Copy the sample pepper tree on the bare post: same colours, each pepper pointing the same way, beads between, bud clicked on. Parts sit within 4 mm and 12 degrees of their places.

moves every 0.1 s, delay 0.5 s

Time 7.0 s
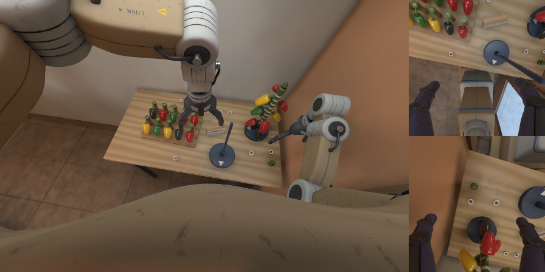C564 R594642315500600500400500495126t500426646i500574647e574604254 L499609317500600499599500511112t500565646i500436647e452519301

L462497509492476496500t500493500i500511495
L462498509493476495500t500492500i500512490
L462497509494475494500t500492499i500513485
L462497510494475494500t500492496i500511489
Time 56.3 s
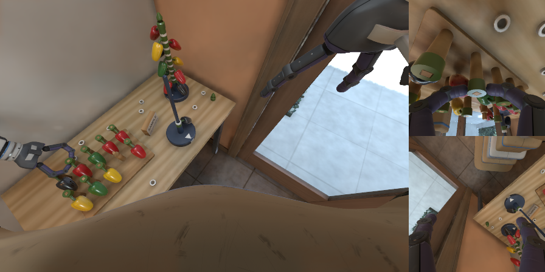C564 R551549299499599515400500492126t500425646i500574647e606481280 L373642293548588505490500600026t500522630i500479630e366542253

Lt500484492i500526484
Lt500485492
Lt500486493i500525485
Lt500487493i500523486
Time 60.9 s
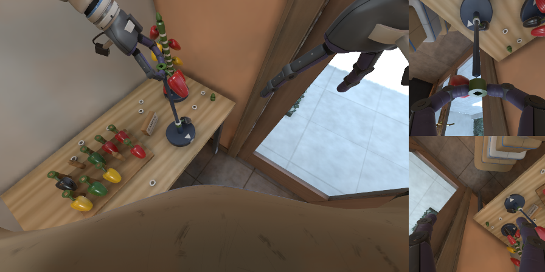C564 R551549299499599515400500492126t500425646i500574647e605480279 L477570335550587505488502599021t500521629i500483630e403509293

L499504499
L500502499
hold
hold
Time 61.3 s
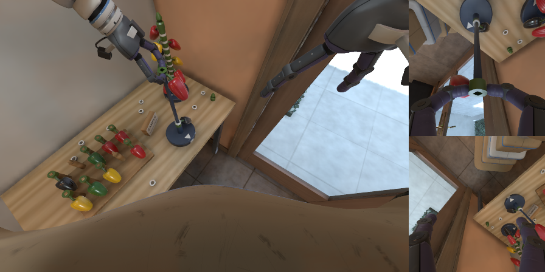C564 R551549299499599515400500492126t500425646i500574647e605480279 L477573335549587505489501599021t500521629i500483630e403510293

L500498498
L500500498
L500512498e501505502
L500527499e500513504
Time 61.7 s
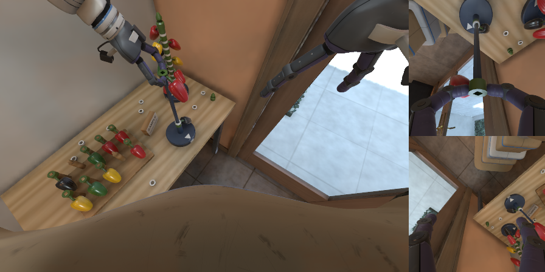C564 R551549299499599515400500492126t500425646i500574647e605480279 L477574335549587505488501599021t500521629i500483630e402511293

L500542499e499523506
L500550499
L500552499
L500553499
L500554499
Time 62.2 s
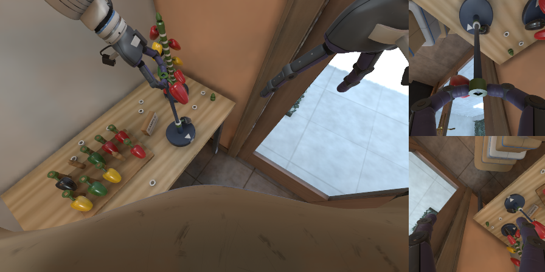C564 R551549299499599515400500492126t500425646i500574647e605480279 L477580335549587505489501599021t500521629i500483630e402514294

L500553499
L500551499
L500545499
L500534498
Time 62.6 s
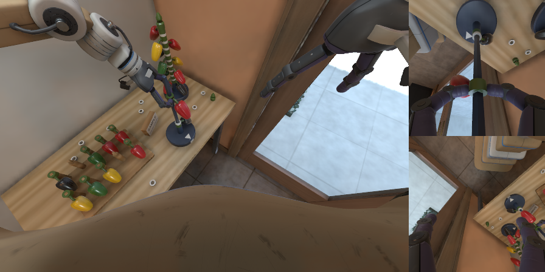C564 R551549299499599515400500492126t500425646i500574647e605480279 L477600335549587505489501599021t500521629i500483630e402524296

L500523498
L500515499
L500509499
hold
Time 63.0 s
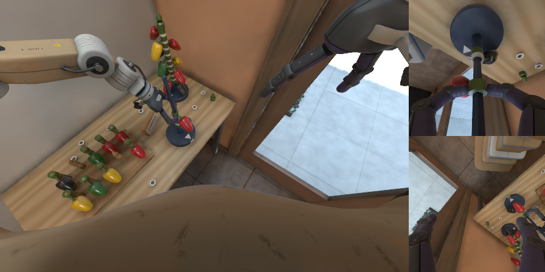C564 R551549299499599515400500492126t500425646i500574647e605480279 L477626335549587504489501599021t500521629i500483630e405541298

hold
hold
hold
hold
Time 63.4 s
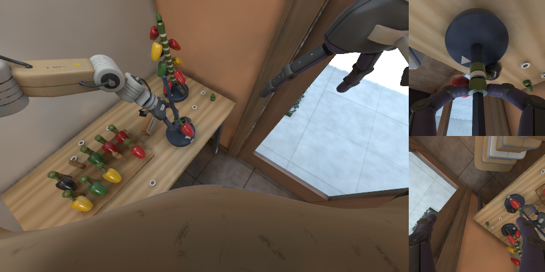C564 R551549299499599515400500492126t500425646i500574647e605480279 L477634335549587505489501599021t500521629i500483630e407546297

L499498498
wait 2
Lt500493497i500513493
Lt500497499i500505498
Lt500501500i500499500
Lt500503500i500497500
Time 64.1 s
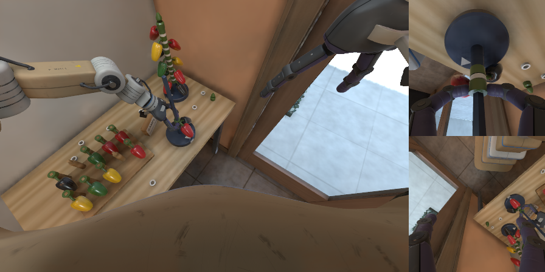C564 R551549299499599515400500492126t500425646i500574647e605480279 L477634335549587505489501599021t500521629i500483630e407546297

Lt500505500i500495499
Lt500508500i500490499
Lt500505500i500492500
L500499499t500501501
hold
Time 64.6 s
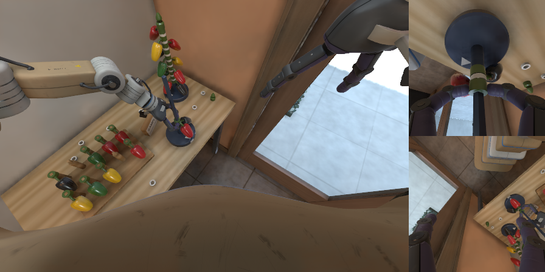C564 R551549299499599515400500492126t500425646i500574647e605480279 L477634335549587505489501599024t500522629i500482631e407546297

hold
L499497498
L492491497
L483486495e484488494
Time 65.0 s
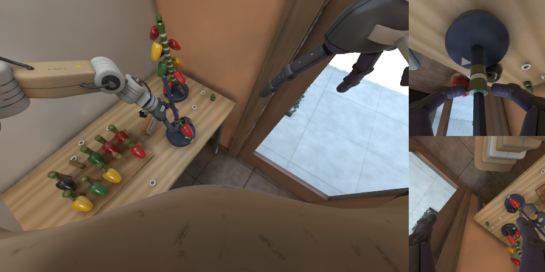C564 R551549299499599515400500492126t500425646i500574647e605480279 L477634335549587505489501599040t500529629i500473630e407546297

L477488484500498499500e474490489
L475497472500496499500
L479512461500495498500
L486524454500495498500
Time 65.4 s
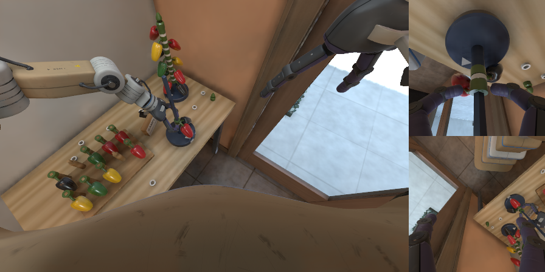C564 R551549299499599515400500492126t500425646i500574647e605480279 L476633334549587505488501599039t500528630i500472630e405545297

L486526451500494498500
L483522450501494498500
L478517448501493497500
L475512447501493497500e469507457
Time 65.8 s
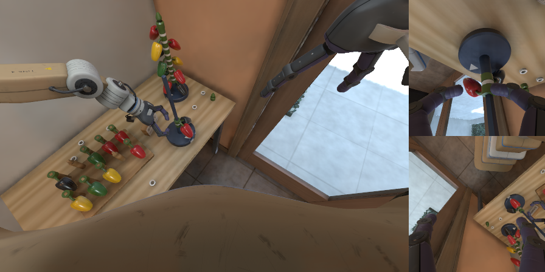C564 R551549299499599515400500491126t500425646i500574647e605480279 L466632324550586508483500599039t500528630i500472630e392544289

L475509447501493497500e472503455
L477509448501493496500e476503452
L482511454501494496500
L487513461501495497500
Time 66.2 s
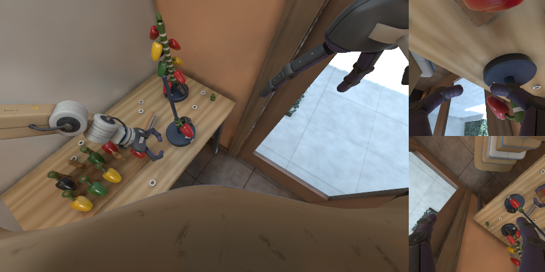C564 R551549299499599515400500492126t500425646i500574647e605480279 L458642303551585514474500597039t500528630i500472630e379552275

L494514474501496498500
L500513486
L502508494
L501502498
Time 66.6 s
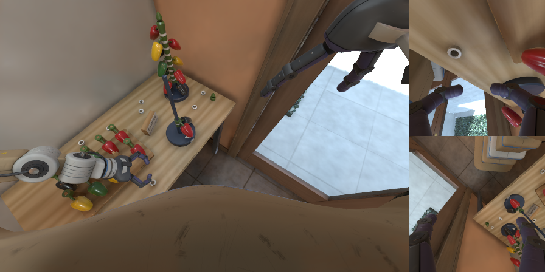C564 R551549299499599515400500491126t500425646i500574647e606480280 L449646284553582520465500594039t500528630i500472630e371553260

hold
hold
L507508502500499500500
L511516504
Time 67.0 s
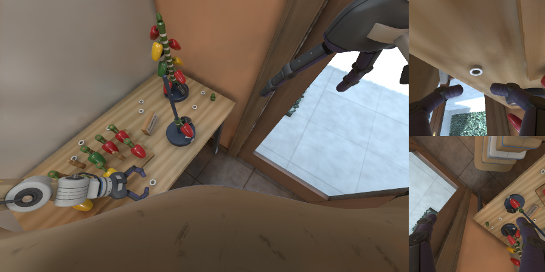C563 R551549299499599515400500492126t500425646i500574647e605480280 L447653275554581523461500592039t500528630i500472630e369557251

L510517503
L505513501
L502509500
L501506499
L500503499
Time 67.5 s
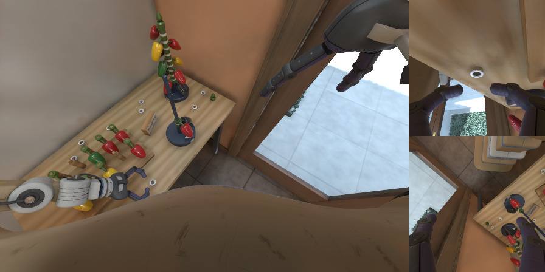C563 R551549299499599515400500492126t500425646i500574647e605480280 L449655275554581523461500592039t500528630i500472630e371561254

hold
hold
hold
Lt500493500i500505501
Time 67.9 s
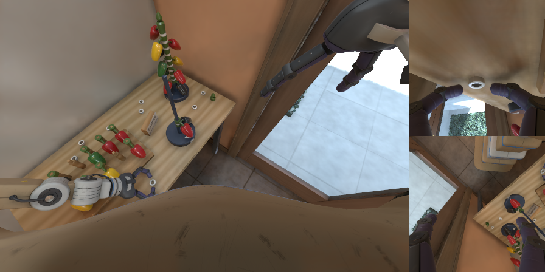C564 R551549299499599515400500492126t500425646i500574647e605480280 L451661276554581523461500592039t500528630i500472630e373564255

hold
Li500505500
Li500505500
Li500505500
Lt500504500i500505500
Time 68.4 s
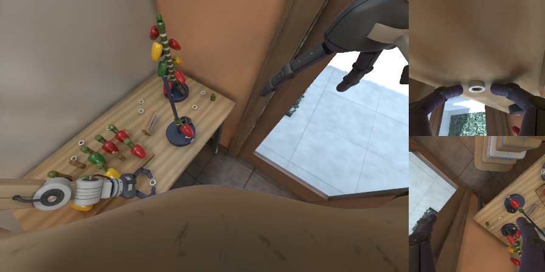C564 R551549299499599515400500492126t500425646i500574647e605480280 L450662276554581523460500592037t500526630i500473630e373565255

Li500505500
Li500505500
Li500505500
Li500505500
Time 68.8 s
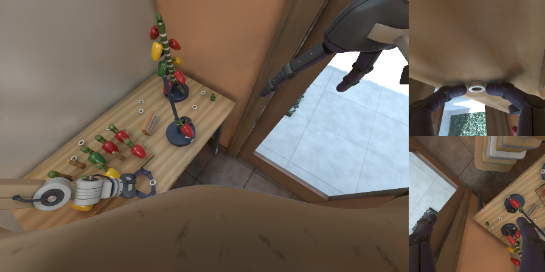C564 R551549299499599515400500492126t500425646i500574647e605480280 L450662276554581523460500592025t500521630i500479631e373565255

Li500505500
Lt500497499i500501499
Lt500492498i500507496
Lt500488495i500513491
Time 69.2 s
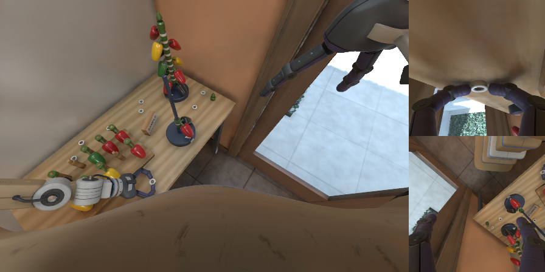C564 R551549299499599515400500492126t500425646i500574647e605480280 L450662276554581523460500592024t500525630i500484631e373565255

Lt500487494i500517489
hold
Lt500487494i500519488
hold
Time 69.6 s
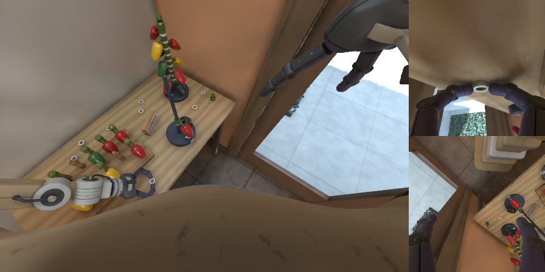C564 R551549299499599515400500492126t500425646i500574647e605480280 L450662276554581523460500592020t500523630i500487631e373565255

hold
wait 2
L501500499
hold
hold
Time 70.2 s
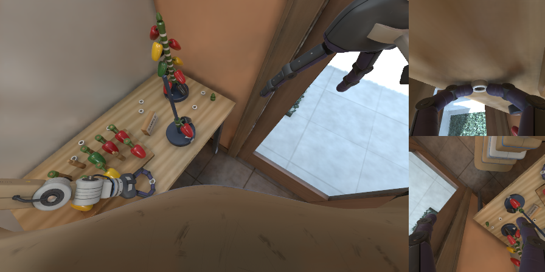C564 R551549299499599515400500492126t500425646i500574647e605480280 L450662276554581523460500592018t500522630i500487631e373565255

L501488500
L502476502
L503465508500499501500e491479502
L506458515500498501500e492477505
L509453523500498500500e494476509
L510452528500497500500e498477514
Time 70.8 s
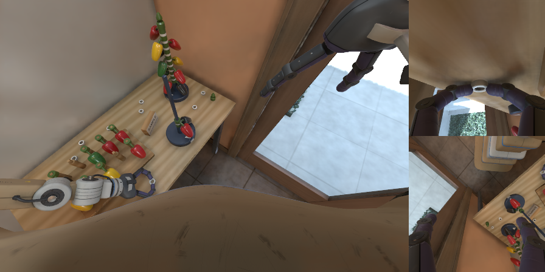C564 R551549299499599515400500492126t500425646i500574647e605480280 L450661276554581523461500592018t500522630i500487631e373564255

L511452532499497500500
L513453535499497500500
L513455535500496501500
L513455534500496501500
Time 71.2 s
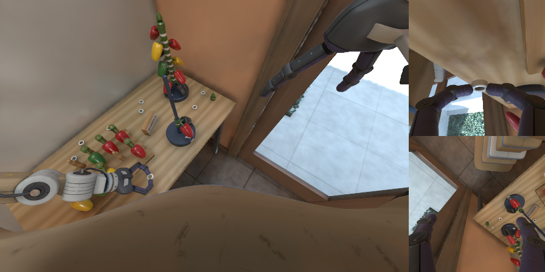C563 R551549299499599515400500492126t500425646i500574647e605480280 L452646281553581524458500591018t500521630i500487631e369554256

L514452534500495500500
L514451533499495500500e516464530
L514451530499495500500
L514450529500494500500
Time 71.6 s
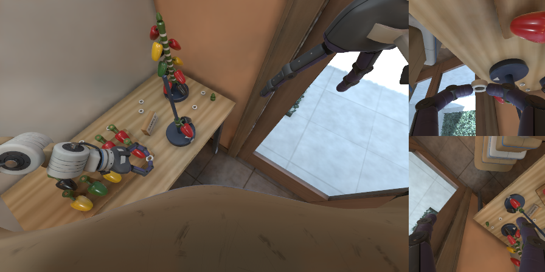C564 R551549299499599515400500492126t500425646i500574647e605480280 L456628294552581526455500589018t500521630i500487631e370547263

L514449527500493500500
L514449526500493500500
L514449526500493500500
L514451525500493500500e521466510
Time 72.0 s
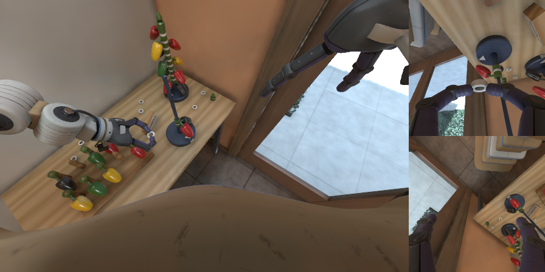C564 R551548299499599515400500492126t500425646i500574647e605480280 L462606310550581530448500585018t500521630i500487631e377530276

L516458525500494500500e523470510
L517466525501494500500
L516482520501496500500
L513495513501498499500
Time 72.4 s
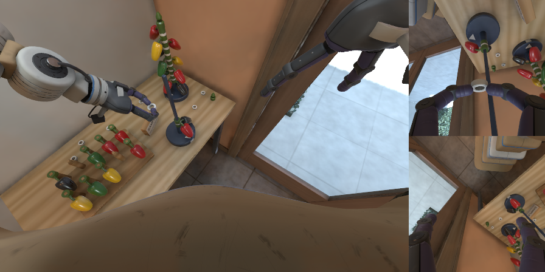C564 R551548299499599515400500492126t500425646i500574647e605480279 L467587321547581535440500580018t500521630i500487631e383519281

L507500506
hold
hold
hold
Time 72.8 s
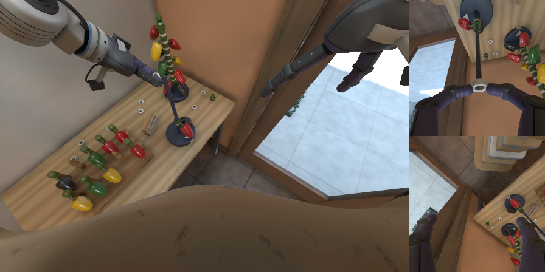C564 R551549299499599515400500492126t500425646i500574647e605480280 L474569333543581539432500574018t500521630i500487631e394506287

hold
hold
L501500499500500502500
L502502498499500505500
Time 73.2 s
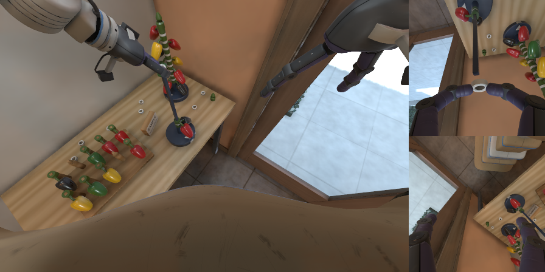C564 R551549299499599515400500492126t500425646i500574647e605480279 L477569336544581540432501573018t500521630i500487631e396507288

L502503496499500506500
L502503496499500507500
L502504497499499506500
L501504498
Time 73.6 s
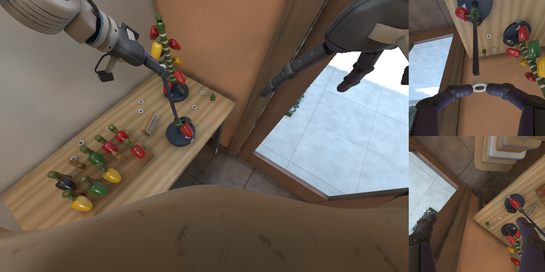C564 R551549299499599515400500492126t500425646i500574647e605480279 L477569336543581540432500573018t500521630i500487631e397506288

L500504498500500501500
L499505498
L499504498
L500502498
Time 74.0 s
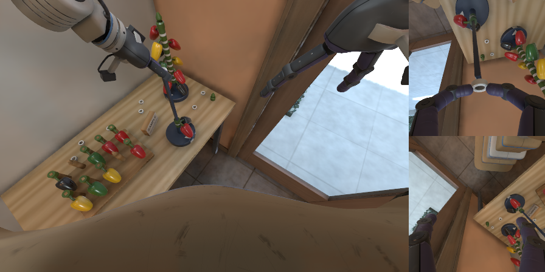C564 R551549299499599515400500492126t500425646i500574647e605480279 L477571335536585539432495573018t500521630i500487631e401504290

hold
L500499499
hold
L500501499
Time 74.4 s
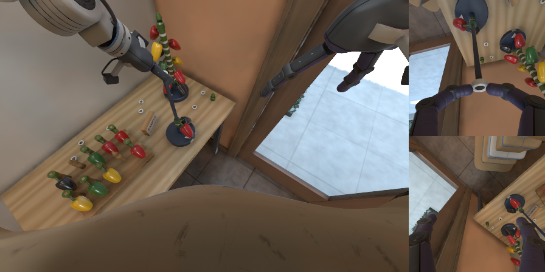C564 R551549299499599515400500492126t500425646i500574647e605480279 L477573335534586539432494573018t500521630i500487631e403505291

L500513499
L500526499
L500539499
L500546499e502529510
L500549499e503530509
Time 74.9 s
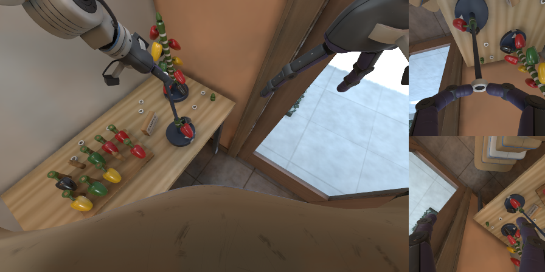C564 R551549299499599515400500492126t500425646i500574647e605480279 L477574335534586539432494573018t500522630i500487631e403505291

L500549499
L500550498
L500548499
L500547499
